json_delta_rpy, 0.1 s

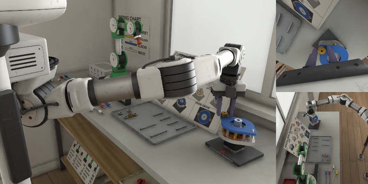R 828 -249 132, 0 0 -100, 65 -76 0, 33. Base. Camera -10 -605 538, 67 65 -36, 69 -72 0

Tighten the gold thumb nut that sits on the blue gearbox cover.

{"arm": {"rotation": {"roll": 0.0, "pitch": 0.2, "yaw": 12.8}}}
